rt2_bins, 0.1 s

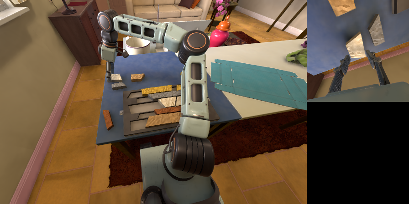R 540 291 844, 5 30 -95, -99 15 0, 61. Base. Camera -8 122 1252, 58 -10 -81, -18 -98 0

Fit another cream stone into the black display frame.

0 128 129 127 128 128 128 142 128 128 128
